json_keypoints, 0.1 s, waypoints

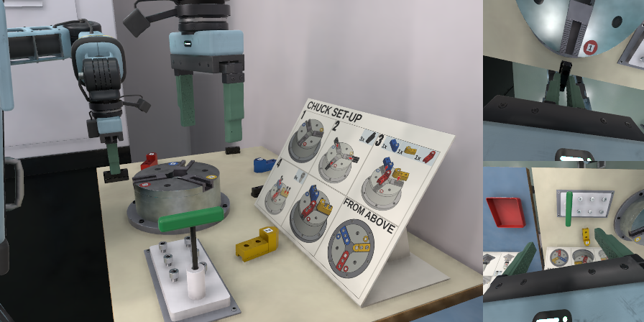R 312 -388 300, 0 0 -100, 0 100 0, 110. L 293 13 135, 0 0 -100, -24 -97 0, 13. Base. Camera 51 -832 413, 55 78 -31, 81 -58 -2
{"right": {"points": [312.1, -387.5, 419.8, 312.1, -452.6, 299.8, 312.0, -322.6, 299.8]}, "left": {"points": [292.2, 12.6, 255.2, 288.8, -3.5, 135.2, 296.7, 28.8, 135.2]}, "base": [0.0, 0.0, 0.000]}

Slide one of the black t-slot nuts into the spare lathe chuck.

{"right": {"points": [312.2, -387.5, 419.9, 312.2, -452.6, 299.9, 312.1, -322.6, 299.8]}, "left": {"points": [295.3, 11.9, 241.2, 293.1, 1.5, 121.3, 298.0, 20.9, 121.1]}, "base": [0.2, 0.4, 0.000]}
